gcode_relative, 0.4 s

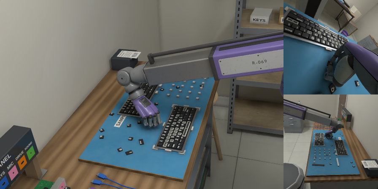R 612 -162 11, 0 0 -100, -69 72 0, 0, tips 17 33 104, 19 59 103, 6 36 87, -9 31 78, -18 32 70. Base. Camera 570 942 872, 6 -84 -54, -100 -1 -8

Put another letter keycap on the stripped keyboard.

G91 G1 X-0.1 Y0.3 Z10.0 A0.0 B0.0 C0.0 S0.5
M100 (thumb) 0.5 3.6 -0.9
M100 (index) 1.2 -2.1 -2.0
M100 (middle) 0.1 -2.8 -5.5
M100 (ring) 0.2 -2.0 -5.4
M100 (little) 1.9 -1.7 -6.5
